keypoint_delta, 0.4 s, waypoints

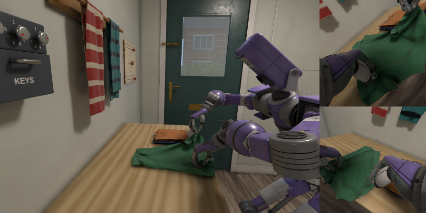R 224 341 909, 3 94 -34, -100 0 -8, 0, tips 15 49 120, 23 54 124, 3 55 124, -13 52 121. L 203 427 715, -2 100 6, 93 4 -36, 3, tips 17 -40 123, 21 -58 125, 4 -58 125, -12 -57 122. Base. Camera 449, 0 21 98, 100 -2 0

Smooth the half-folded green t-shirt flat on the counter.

Rt503516492i498488494m501494497r500500500 L506500498520500492481499507t498514501i500491500m500490501r500489500
